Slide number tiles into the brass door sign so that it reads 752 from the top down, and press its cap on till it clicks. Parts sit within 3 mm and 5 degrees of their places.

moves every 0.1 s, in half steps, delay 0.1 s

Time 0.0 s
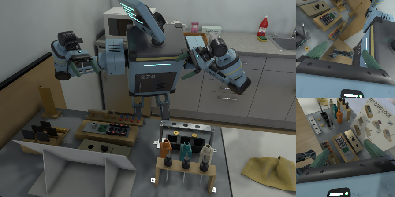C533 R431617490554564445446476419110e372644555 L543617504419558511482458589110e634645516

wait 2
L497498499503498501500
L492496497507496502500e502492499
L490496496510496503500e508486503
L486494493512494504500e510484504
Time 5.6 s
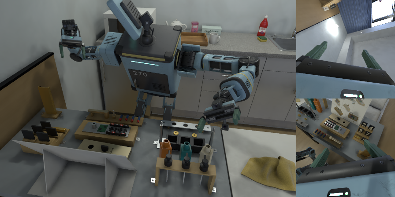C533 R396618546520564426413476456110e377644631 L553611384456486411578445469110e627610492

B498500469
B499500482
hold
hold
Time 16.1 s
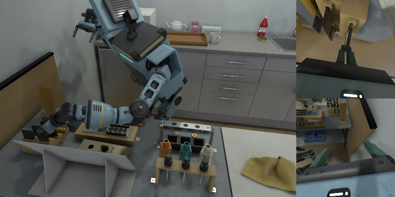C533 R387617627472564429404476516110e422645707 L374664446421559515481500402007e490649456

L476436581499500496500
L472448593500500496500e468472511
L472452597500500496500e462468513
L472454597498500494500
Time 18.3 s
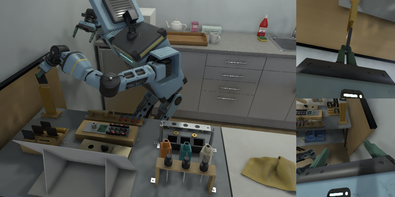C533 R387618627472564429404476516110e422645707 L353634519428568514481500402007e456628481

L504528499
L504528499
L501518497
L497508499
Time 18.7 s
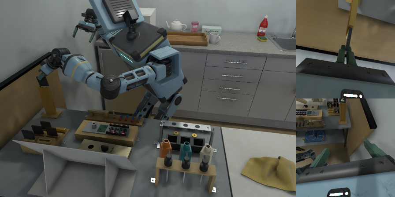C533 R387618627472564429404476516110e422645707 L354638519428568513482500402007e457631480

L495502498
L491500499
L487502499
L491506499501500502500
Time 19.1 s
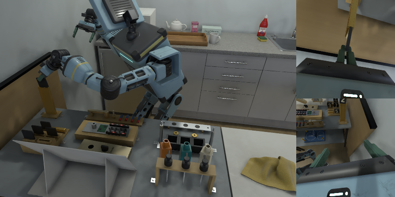C533 R387618627472564429404476516110e422645707 L353639519428568514481500402007e457631480

L497510499500500504500
L502518499502500510500
L504522499501500514500
L506526498501500514500
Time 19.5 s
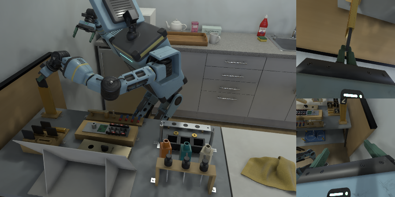C533 R387617627472564429404476516110e422645707 L352642519425564515481500402007e459636478

L504524500503500512500
L503524501
L503522501
L501512502501500502500
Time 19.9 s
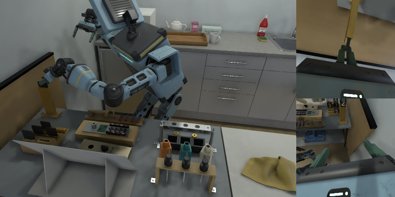C533 R387618627472564429404476516110e422645707 L353647518421559515481500402007e461641476

L500504500
L500500500500500500500
hold
L500500500500500500527
hold
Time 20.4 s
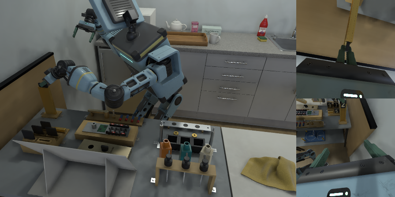C533 R387618627472564429404476516110e422645707 L353648519420558515481500402007e462642476

hold
hold
hold
hold
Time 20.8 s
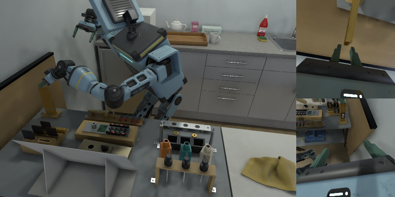C533 R387618627472564429404476516110e422645707 L353648519420558515481500402034e462642476

L501498497
L503486486499500498500
L506476467
L512484437499500496500e522478470
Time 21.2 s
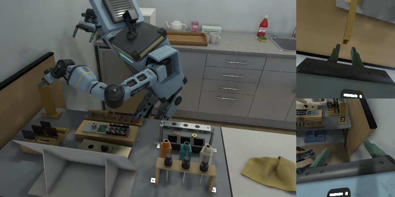C533 R387618627472564429404476516110e422645707 L354646517421559515481500402034e462641476

L516504410499500492500e531488464
L517532407499500492500e532506468
L516558416498500490500
L515576425498500490500
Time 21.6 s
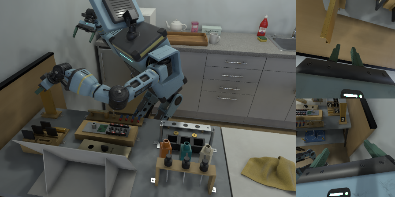C533 R387617627472564429404476516110e422645707 L357649498424563515481500402034e468639469

L516582431498500490500
L514586437497500488500
L512584444498500490500
L509578464499500492500
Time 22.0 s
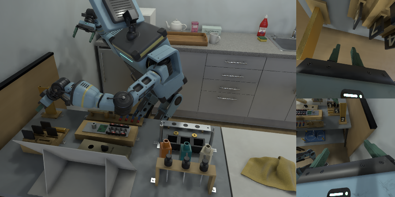C533 R387618627472564429404476516110e422645707 L360667484429569514481500402034e473645466

L505562481498500494500
L500536496
L500516500
hold
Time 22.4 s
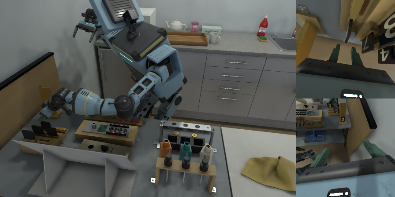C533 R387618627472564429404476516110e422645707 L361678480431572513481500402034e475650466

L500502500
hold
hold
hold
L501518502501498497500
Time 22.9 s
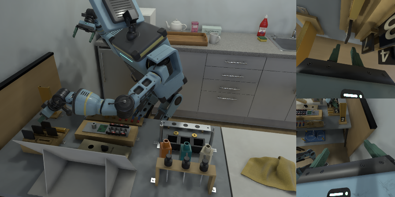C533 R387618627472564429404476516110e422645707 L361679480431572513481500402034e475651466

L501536502
L501540502e507512502
L502532499
L501518497
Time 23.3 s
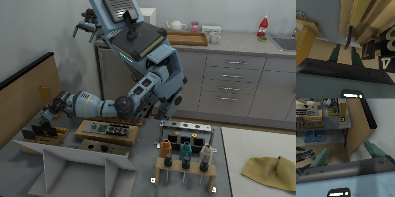C533 R387618627472564429404476516110e422645707 L361685480432572513482501402034e475653467

L500506500
hold
hold
L500500500500500500466
hold
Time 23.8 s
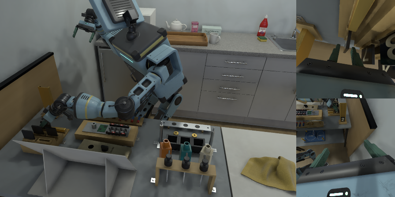C533 R387618627472564429404476516110e422645707 L361687480432572513482501402034e475653467

hold
hold
hold
hold
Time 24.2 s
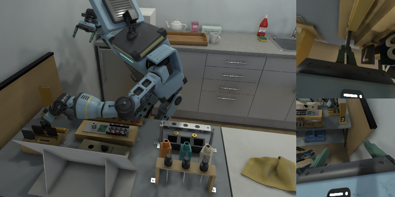C533 R387618627472564429404476516110e422645707 L361687480432572513482500402007e475653467

L500496500
L500480500
L501456502
L499430509
L496416517
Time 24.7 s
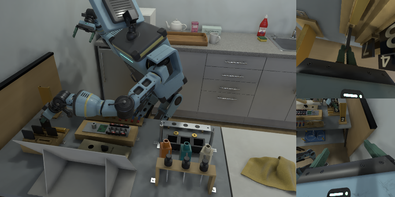C533 R387618627472564429404476516110e422645707 L361680481432572513482500402007e475652467

L491410532500500496500
L489414543500500494500
L488414550498500494500e467444515
L489416554498502494500
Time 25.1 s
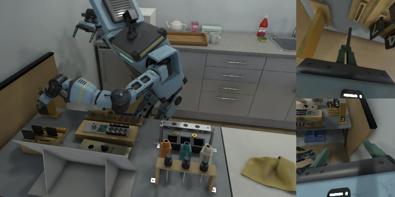C533 R387618627472564429404476516110e422645707 L359661488434574513482501402007e470643468

L490418556500502494500
L489418554500500494500
L489418554
L488422556499500496500
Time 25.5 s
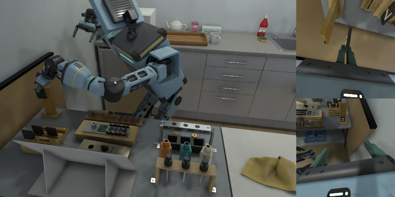C533 R387618627472564429404476516110e422645707 L357643500438577512481501402007e462630473

L485438566500500494500
L484462573500500494500
L485492564
L490516545e487494520
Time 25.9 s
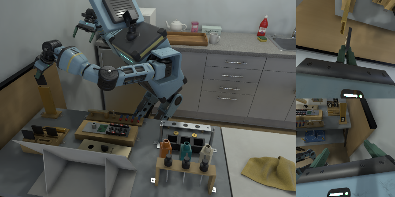C533 R387618627472564429404476516110e422645707 L354632515441580512481501402007e454620484

L495518521500500500500e498502505
L498508507
L500506500
hold
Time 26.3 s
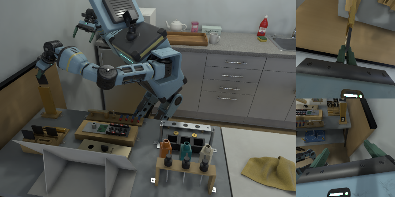C533 R387618627472564429404476516110e422645707 L353635519441580512481501402007e453620487

hold
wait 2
L501510502
L503520501499502498500
L503520501
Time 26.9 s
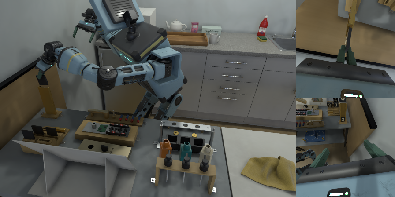C533 R387618627472564429404476516110e422645707 L353637519441580512481500402007e453621487

L500514500
L497508499
L494504496
L491502499
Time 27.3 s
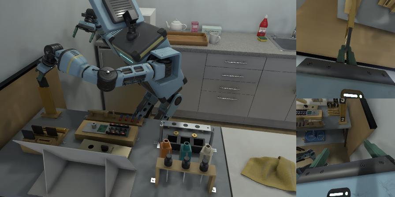C533 R387617627472564429404476516110e422645707 L353640519442580512480500402007e453623487

L487502501
L492504501499500503500
L500510500500500504500
L504516499502500510500
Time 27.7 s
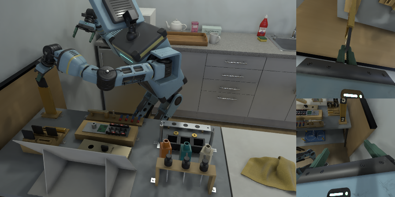C533 R387617627472564429404476516110e422645707 L352640519441580512480500402007e452623488

L506520498501500514500
L506522500501500514500
L504524500503500512500
L504522500
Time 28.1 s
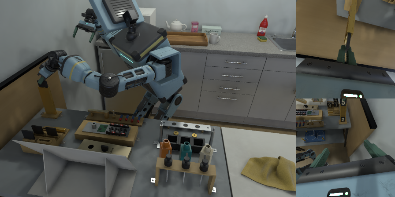C533 R387618627472564429404476516110e422645707 L353645519434574513481499402007e455629482

L503522501
L500512500
L500504500
hold
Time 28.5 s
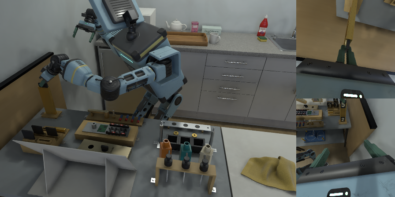C533 R387618627472564429404476516110e422645707 L353648519432572513480500402007e457633481

hold
L500500500500500500527
hold
hold
hold
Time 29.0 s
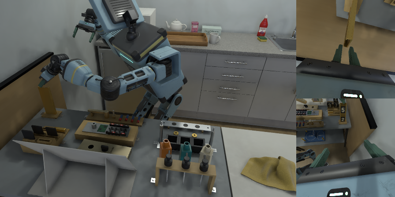C533 R387618627472564429404476516110e422645707 L353648519432572513480500402028e457633481

hold
hold
L502492493
L503478480
L505478453501500502500
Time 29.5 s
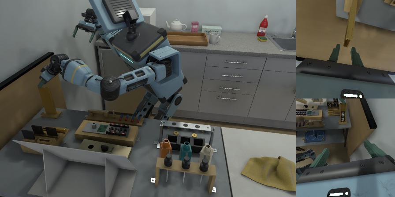C533 R387618627472564429404476516110e422645707 L353647518432573513480500402034e457632480

L507494426500500506500
L509516408501500508500e540516454
L510532406503500507500
L511542408501500508500
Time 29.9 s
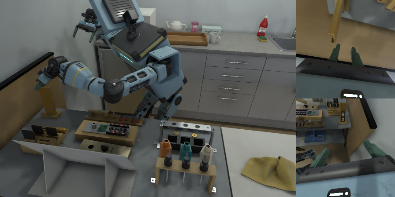C533 R387617627472564429404476516110e422645707 L354646504430570514480500402034e462633473

L511546408501498508500
L509544408501498508500
L508544406501500508500
L508546413501500508500
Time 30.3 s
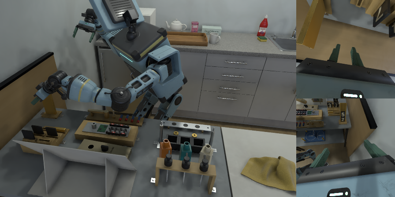C533 R387618627472564429404476516110e422645707 L357657481425565514481500402034e473642465

L509552415502500510500
L507552435501500508500
L503554460500498506500
L500542485
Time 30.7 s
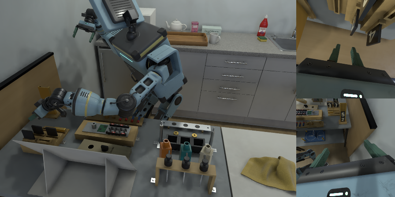C533 R387617627472564429404476516110e422645707 L358666466422560515481500402034e477648464

L500524496501500502500
L500506500
hold
hold
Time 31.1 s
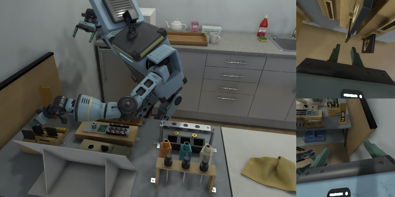C533 R387617627472564429404476516110e422645707 L358672464420559515481500402034e478651464

L500500500
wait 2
L501518502e504502499
L501534502
L500538500502500499500
L500530500
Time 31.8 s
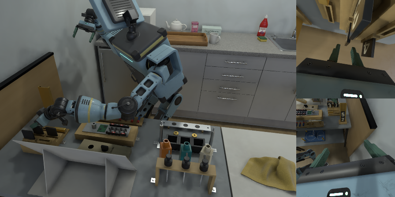C533 R387618627472564429404476516110e422645707 L358676464420559515481500402034e478652464

L500518500
hold
hold
hold
L501500502500500500466
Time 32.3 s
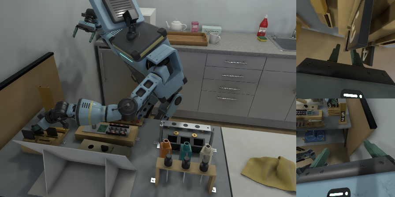C533 R387618627472564429404476516110e422645707 L358680464420559516481501402034e478654465

hold
hold
hold
hold
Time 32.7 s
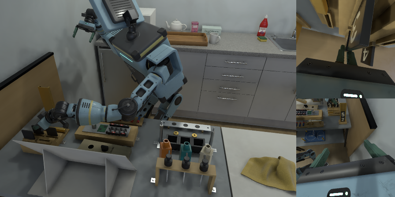C533 R387618627472564429404476516110e422645707 L358680464420559516481501402007e479654465

hold
L499488498
L499466498
L499438509
L499420524499500498500
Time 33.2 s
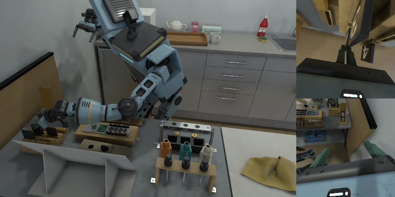C533 R387618627472564429404476516110e422645707 L358675464420559516481501402007e478651464

L495416543499500496500
L493420563499500496500
L493430576500500494500e477462507
L493434580500500494500e472458511
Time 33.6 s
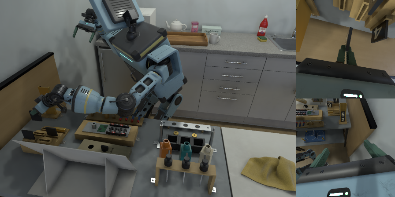C533 R387618627472564429404476516110e422645707 L357658475422561515482500402007e474643464

L492434583500502494500e468456517
L492434583500502494500
L491434581498500494500
L492434583498500494500
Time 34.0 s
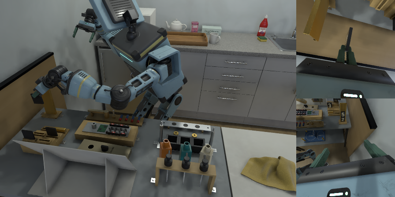C533 R387618627472564429404476516110e422644707 L356643493425565515481501402007e467633469

L493444585500502494500
L492458589
L492480583499500496500
L493506565
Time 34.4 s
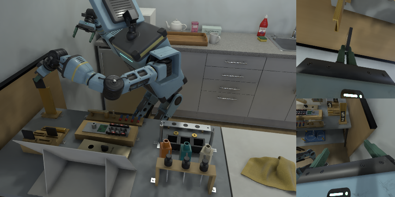C533 R387618627472564429404476516110e422644707 L355633509428567515480501402007e460627475

L496518538e492502512
L500516515
L501506502
hold
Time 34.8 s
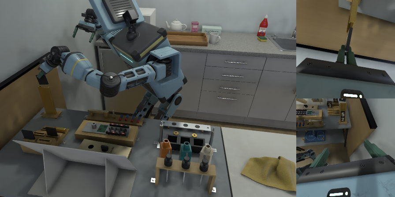C533 R387618627472564429404476516110e422645707 L354635519428568514481500402007e457627479

hold
hold
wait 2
L500508500502500499500
L500516500
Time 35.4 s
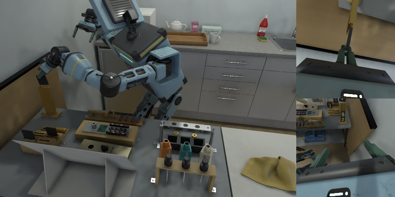C533 R387617627472564429404476516110e422645707 L354636519428568514481501402007e457627479

L500518500
L500514500
L497508497
L494502496
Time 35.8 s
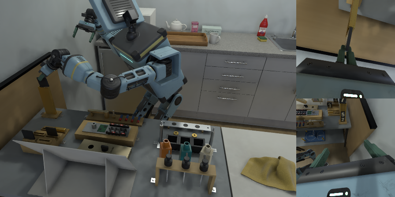C533 R387618627472564429404476516110e422645707 L354639519428568515481501402007e458629479

L490500497
L487500501
L492506501501500502500
L500512500500500506500
